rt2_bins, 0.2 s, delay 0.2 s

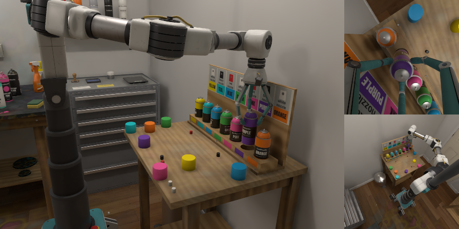R 670 -401 1003, 0 0 -100, -50 86 0, 46, tips 0 -30 198, 25 15 199, -24 15 199. Base. Camera 28 -1172 1364, 36 87 -33, 92 -38 1

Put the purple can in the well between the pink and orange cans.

0 128 128 115 128 128 128 210 128 128 128 128 128 128 128 128 128 128 128 128
